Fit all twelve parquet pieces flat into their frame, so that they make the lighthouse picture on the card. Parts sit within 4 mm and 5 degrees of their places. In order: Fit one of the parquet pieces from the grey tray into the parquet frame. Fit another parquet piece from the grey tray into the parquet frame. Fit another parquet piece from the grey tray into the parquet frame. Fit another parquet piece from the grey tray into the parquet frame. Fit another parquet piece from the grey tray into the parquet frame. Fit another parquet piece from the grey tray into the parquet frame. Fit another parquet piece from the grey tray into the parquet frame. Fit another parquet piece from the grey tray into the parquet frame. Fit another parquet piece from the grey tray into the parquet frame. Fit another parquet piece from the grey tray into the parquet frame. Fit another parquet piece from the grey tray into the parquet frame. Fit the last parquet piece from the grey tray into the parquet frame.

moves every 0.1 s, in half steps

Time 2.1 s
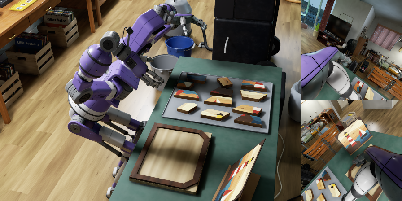C536 R496702578569557545529535411097t515488623i521606624m504606625r487607622e412728585 L549718697551545427415514450096t515512623i521394624m504394625r487393622e522739780

hold
R498496501 L500496500
R498486501e502490495 L498486501e512498487
R496472500e501478491 L496470500e517492478
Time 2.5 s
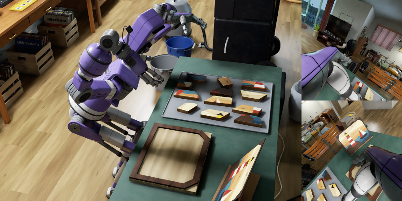C536 R495700578569557545529535411097t515488623i521606624m504606625r487607622e412727585 L548715697550545427415514450096t515512623i521394624m504394625r487393622e523739779

R497462499e498466490 L497460499e514482477
R498452501499500498500e498456494 L498452501e511474478
R498446501e499450498 L498446501499500498500e508470477
R500450500e499452498 L500452500e504470483
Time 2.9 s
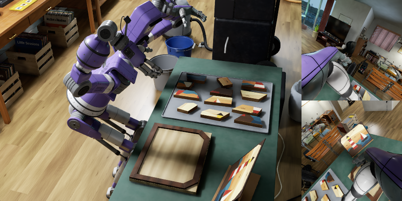C536 R495690578569557544529534411097t515488623i521606624m504606625r487607622e412718584 L548705697551545426415514450096t515512623i521394624m504394625r487393622e526734774

R502458499e499456496 L502458499e502470488
R500456500e499456496 L500456500e501468487
R500454500e499454498 L500454500e501466487
R500460500e499458496 L500460500e500470489
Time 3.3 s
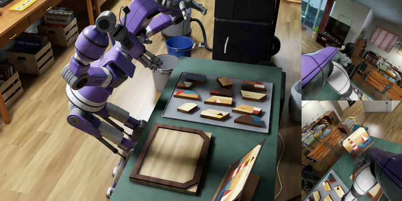C536 R495680578569557545529535411097t515488623i521606624m504606625r487607622e412708583 L548695697551545426415514450096t515512623i521394624m504394625r487393622e526728772

R502458499e499458498 L502460499e501470487
R502460499e499458498 L502460499e502470488
R500458500e499456498 L502458499e501468487
R501460502e499458498 L500458500e501470487
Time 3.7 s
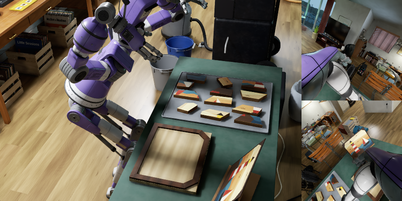C536 R495672578569557545529534411097t515488623i521606624m504606625r487607622e411699583 L548687697551545426415514450096t515512623i521394624m504394625r487393622e526721769

R502458499e501458497 L500458500e503470486
R502458499e502458499 L503460501e504472483
R502460499e502460499 L502462499e506476478
R503470501501500502500e502468495 L502472499e505482481
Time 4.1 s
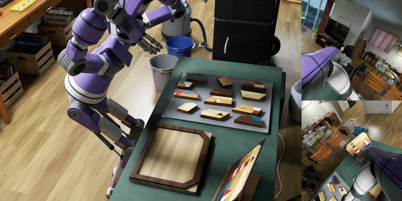C536 R495663578569557545529535411097t515488623i521606624m504606625r487607622e412691583 L548678697551545426415514450096t515512623i521394624m504394625r487393622e527716766

R504482499e501478491 L502482499501500502500e503486490
Re501492493 L504494499
L502500499
hold
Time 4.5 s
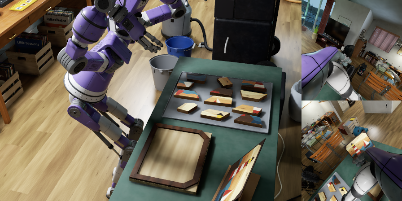C536 R496662577569557545529535411097t515488623i521606624m504606625r487607622e412688581 L549677697550546427414514450096t515512623i521394624m504394625r487393622e527714764

hold
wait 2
L500500500i501500500r500505501
Lm501500500r500528499
Li502500500m502500500r501560478
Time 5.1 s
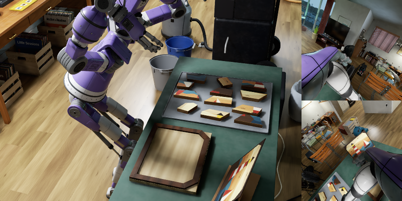C536 R496662577569557545529535411097t515488623i521606624m504606625r487607622e412688581 L549677697550546427414514450096t515512623i522395624m504394625r487404623e527714764

Lr502557452
Lr505531448
Lr502507472
Lr500502492
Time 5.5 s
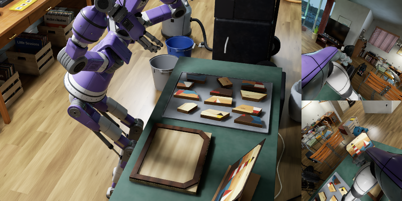C536 R496662577569557545529535411097t515488623i521606624m504606625r487607622e412688581 L549677697550546427414514450096t515512623i523394624m506394625r490460570e527714764

Lr500500497
L509500501500504496500t500496501i500507501m500504500
L532500500502512488500t500490501i500513501m500510500e492528533
R501500502 L549504504503520481500t500489501i500514500m500512500e488548544
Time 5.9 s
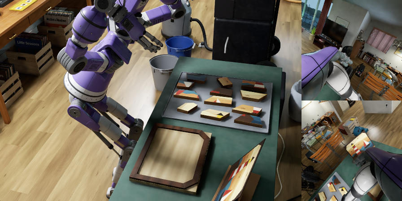C536 R496662577569557545529535411097t515488623i521606624m504606625r487607622e412688581 L551677697549544425413517454092t515507624i523403626m506399625r490460567e527717767

L552512511505524474500t500487500i501510500m500512500e481568555
L550524517508524471500t500495500m500505500
L543532521510522470500t500495500i500502500m500505500
L538538526514522471500t500492500i500504500r500500499
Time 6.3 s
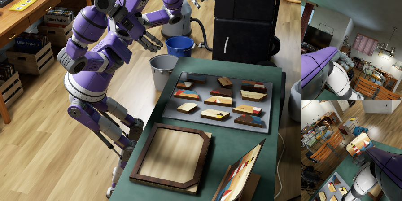C536 R496662578569557545529535411097t515488623i521606624m504606625r487607622e412688581 L561681700544540420412536470071t515497624i524412625m506409625r490460567e522731778

L535544527516520470500t500499500i500501500m500501500
L531548529519518473500t500499500i500499500m500502500
L527552530524516473500t500501500
L523552531527514476500i500499500
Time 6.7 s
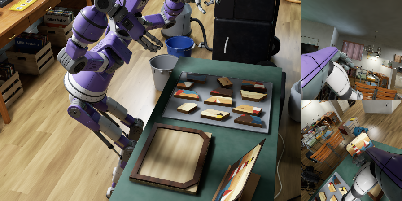C536 R496662578569557545529535411097t515488623i521606624m504606625r487607622e412688581 L568692706541544420418557489066t515493624i524413625m506412625r490460566e512743788

L520556533528514478500
L519558536529512480500
L517560536531510481500
L514560535534510484500
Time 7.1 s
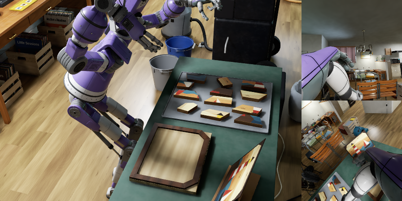C536 R496662578569557545529535411097t515488623i521606624m504606625r487607622e412688581 L572704713542554427428569509066t515493624i524413625m506413625r490460566e502745797

L510564535535510486500
L509566537536508488500
L506566536537508491500
L504566537538508493500
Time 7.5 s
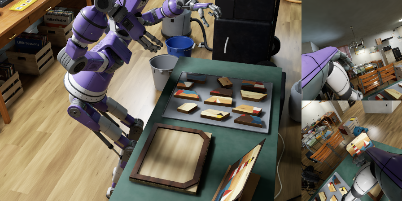C536 R496662578569557545529535411097t515488623i521606624m504606625r487607622e412688581 L574718721543567440436570532066t515493624i524413625m506413625r490460566e494743804

L504568537539508495500
L502568536538508498500
L498568538539510500500
L496568538538512502500
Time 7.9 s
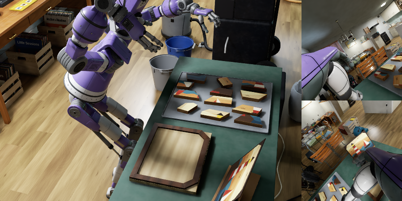C536 R496662578569557545529535411097t515488623i521606624m504606625r487607622e412688582 L574733730542581458440559554066t515493624i524413625m506413625r490460566e489741807

L493570537537512507500e487486510
L492570538536514509500
L488568539534516510500
L485568536533518513500
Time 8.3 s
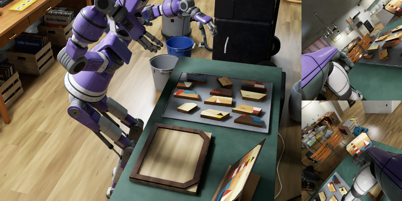C536 R496662578569557545529535411097t515488623i521606624m504606625r487607622e412688582 L572748739534591476444540573066t515493624i524413625m506413625r490460566e487739808

L480568536530518516500
L477566535527520519500
L473560535523524521500
L469554530520526522500
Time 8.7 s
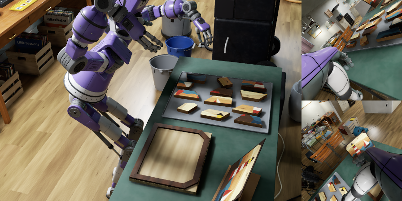C536 R496662578569557545529535411097t515488623i521606624m504606625r487607622e412688582 L567762747520598491453518586066t515493624i524413625m506413625r490460566e487740808

L461552526516526524500
L457542522512524523500
L457530517507520519500
L466518512505516513500
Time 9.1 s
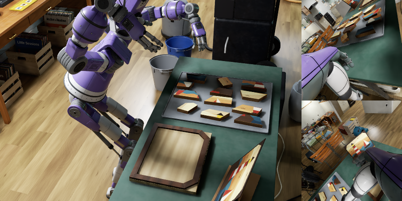C536 R496662578569557545529535411097t515488623i521606624m504606625r487607622e412688582 L557771752504600497467504594066t515493624i524413625m506413625r490460566e487741808

hold
L496502500
hold
L500500500
B500499499
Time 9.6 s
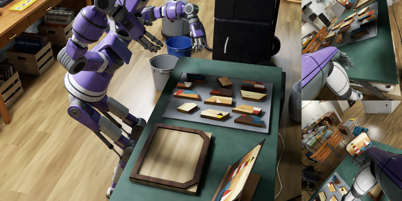C536 R496662578569557545529535411097t515488623i521606624m504606625r487607622e412688582 L555772752501600499471502596066t515493624i524413625m506413625r490460566e487741808

B502496493
B504491483
B507485472
B509479463
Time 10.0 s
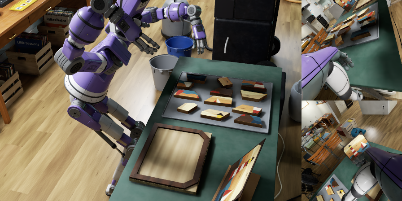C536 R491662572571557541525535410097t515488623i521606624m504606625r487607622e408688579 L559772743501600498475502597066t515493624i524413625m506413625r490460566e493741802

B511475455
B512471447
B513467441
B514464437
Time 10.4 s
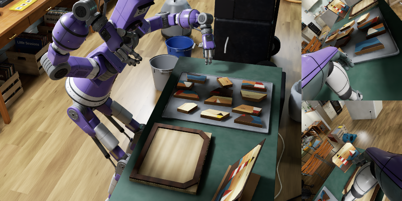C536 R476662551576557531511535407097t515488623i521606624m504606625r487607622e395688571 L568772711500600498489502599066t515493624i524413625m506413625r490460566e511741779

B515462432
B515461429
B515461430
B515462433
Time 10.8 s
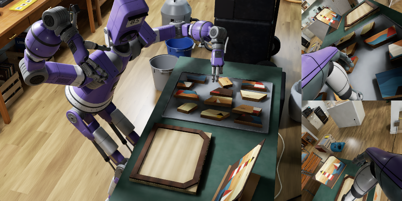C536 R450662527581557515492535407097t515488623i521606624m504606625r487607622e374688563 L572772666500600499509501600066t515493624i524413625m506413625r490460566e530741744

B515464435
B514466438
B512470445
B511473451
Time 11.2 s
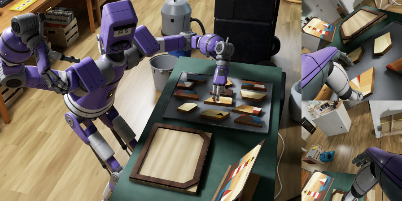C536 R424662511582557500476535410097t515488623i521606624m504606625r487607622e355688560 L568772625500600499527501596066t515493624i524413625m506413625r490460566e541741710

B509478460
B507483469
B505488478
B503494489
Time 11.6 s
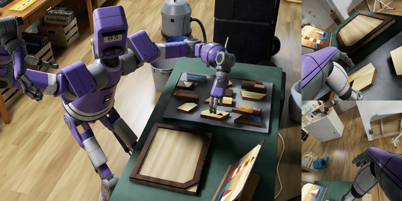C536 R408662504582557492467535412097t515488623i521606624m504606625r487607622e345688559 L563772604500600499536501593066t515493624i524413625m506413625r490460566e544741691

hold
hold
hold
hold
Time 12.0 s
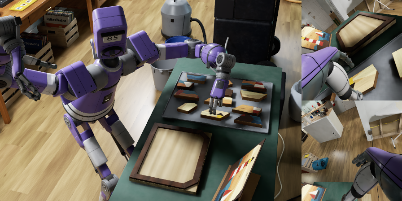C536 R407662504582557492467535412097t515488623i521606624m504606625r487607622e344688559 L563772603500600498537502593066t515493624i524413625m506413625r490460566e544741690

hold
hold
hold
L498514501
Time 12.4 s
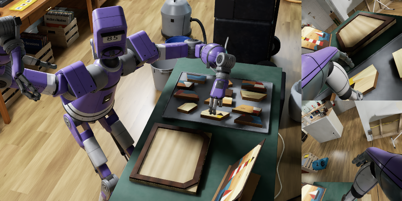C536 R407662504582557492467535412097t515488623i521606624m504606625r487607622e344688559 L563772603500600498537502593066t515493624i524413625m506413625r490460566e544741690

L499528503t500497500i500503500m500503500
L499536503t500495500i500505500m500505500
L501536502i500505500m500505500
L500526500t500495500i500505500m500505500
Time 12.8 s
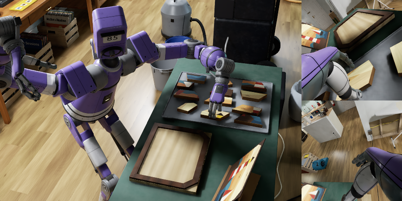C536 R407662504582557492467535412097t515488623i521606624m504606625r487607622e344688559 L563779604499600499537502593056t515489624i524418625m506418625r490460566e543742691

L500516500t500496500i500505500m500505500
Lt500496500i500505500m500505500
L500504500t499500500i500501500m501500500
Lt500491499i499503500m500503499r500500499
Lt501483498i499507499m500507498r500500497
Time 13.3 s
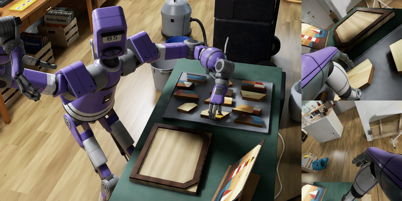C536 R407662504582557492467535412097t515488623i521606624m504606625r487607622e344688559 L562781603500600498537502593051t515487624i524421625m506421625r490460565e543742691

L500498500t502477497i499510499m500510498
L500492500t502479497m500510498r500500497
L500482500t502478496i499512499m500512498r500500497
L500466500i499513498
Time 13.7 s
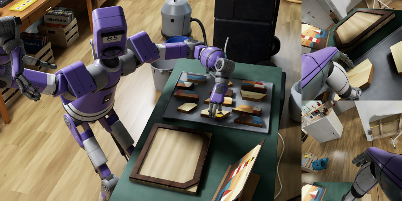C536 R407662504582557492467535412097t515488623i521606624m504606625r487607622e344688559 L562778604500600499537502593049t516485625i523421626m506421625r490460561e543742691

L500452500t501478496i499512498r500500497
L499440498500506500500
L498432494500514500500r500499497
L494418490500520500500
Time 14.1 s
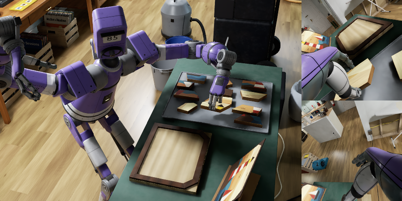C536 R407662504582557492467535412097t515488623i521606624m504606625r487607622e344688559 L562765603500600498543502590049t515485625i524422625m507421626r490459558e545741688

L491404482500524500500
L485394474500530500500r500499499
L480394467500534500500e531472406
L475396460500536500500e526460399
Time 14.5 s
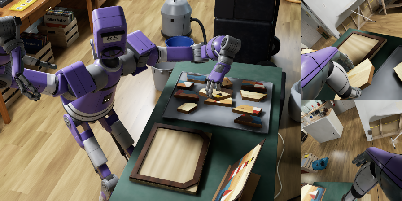C536 R407662504582557492467535412097t515488623i521606624m504606625r487607622e344688559 L559744597499600498561502579049t515485625i524422625m507422626r490458556e551739672

L472398453502538499500r500498499e520442399
L469410445502540499500e512422411
L467420444500540500500e503418421
L467430444500540500500e495422422
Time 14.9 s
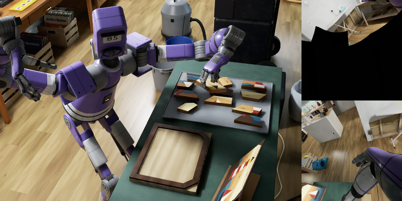C536 R407662504582557492467535412097t515488623i521606624m504606625r487607622e344688559 L552726586499600499581502558049t515485625i524422625m507422626r490456556e554724653

Re500498500 L466440443500540500500e486428422
L465454441500540500500e479434422
L467470440500540500500e474442424
L468486442500538500500e470452432
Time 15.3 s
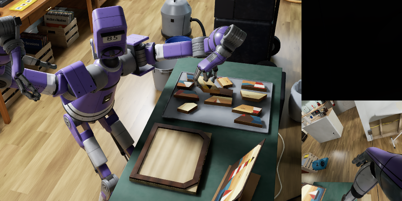C536 R407662504582557492467535412097t515488623i521606624m504606625r487607622e344688559 L546717574498600500595502532049t515485625i524422625m507422626r490456556e550710636

L466500443497538499500e470454437
L467520444497540499500e469464444
L469540445499540498500e470480441
L473564450500538500500e477506443
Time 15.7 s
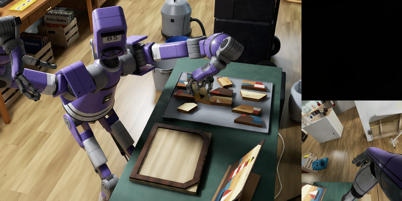C536 R407662504582557492467535412097t515488623i521606624m504606625r487607622e344688560 L539723563499600500600501504049t515485625i524422625m507422626r490456556e543703624

L475588454500536500500e484528450
L481602464500532500500e492544460
L484610472499528498500e498552468
L488612481500524500500e501556482
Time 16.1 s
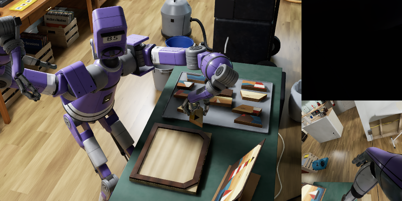C536 R407662504582557492467535412097t515488623i521606624m504606625r487607622e344688559 L535744555499600500598501482049t515485625i524422625m507422626r490456556e541711615

L490608487500518500500e502554488
L495600493500514500500e503550492
L499586496497512499500e504540494
L499570498500508500500e500534500
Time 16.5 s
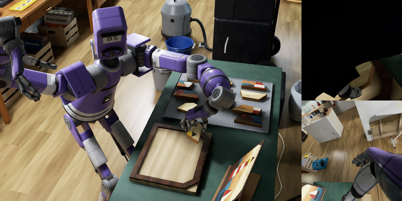C536 R407662504582557492467535412097t515488623i521606624m504606625r487607622e345688559 L534764554499600500596501472049t515485625i524422625m507422626r490456556e541722613

L500550500500504500500e500524496
L500528500500502500500
hold
hold
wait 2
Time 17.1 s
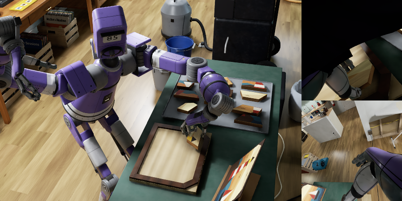C536 R407662504582557492467535412097t515488623i521606624m504606625r487607622e344688559 L534769554499600500596501470049t515485625i524422625m507422626r490456556e541725613

L500516500500502500500
L498534501499504503500
L500540500
L503530501
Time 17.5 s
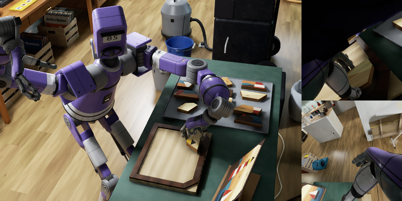C536 R407662504582557492467535412097t515488623i521606624m504606625r487607622e344688559 L534774554497600500595503469049t515485625i524422625m507422626r490456556e541728612

L509520501
L513510501
L513504499
L508502499t501483497i500508499m499509498
